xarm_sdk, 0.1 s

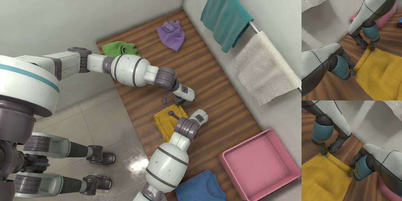R 626 272 66, -3 -3 -100, 74 67 -5, 4, tips 21 40 154, 30 64 155, 5 64 155. L 563 372 65, -5 -9 -99, -100 -7 6, 1, tips 23 -42 154, 31 -63 155, 6 -63 155. Base. Camera 433 -1 1148, -3 33 -94, 100 9 0
right.set_servo_cartesian([625.7, 272.4, 66.5, -177.3, 0.1, 131.9])
right.set_gripper_position(28)
right.move_thumb(20.6, 40.0, 154.0)
right.move_index(29.5, 64.3, 155.3)
right.move_middle(5.4, 64.3, 155.2)
left.set_servo_cartesian([562.6, 372.2, 65.4, 176.7, -5.0, -85.4])
left.set_gripper_position(8)
left.move_thumb(22.5, -41.5, 153.6)
left.move_index(30.5, -63.3, 155.2)
left.move_middle(6.0, -62.7, 154.9)
base.move(0.0, 0.0, 0.0)

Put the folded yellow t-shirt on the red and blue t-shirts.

right.set_servo_cartesian([615.5, 264.4, 90.5, -177.7, 0.4, 130.9])
right.set_gripper_position(0)
right.move_thumb(25.0, 76.8, 139.5)
right.move_index(28.3, 40.6, 144.1)
right.move_middle(6.6, 52.5, 148.7)
left.set_servo_cartesian([552.4, 365.0, 90.4, 177.2, -6.0, -86.5])
left.set_gripper_position(0)
left.move_thumb(25.6, -76.5, 139.5)
left.move_index(28.8, -39.8, 144.2)
left.move_middle(6.9, -50.6, 148.5)
base.move(-0.1, -0.1, 0.0)
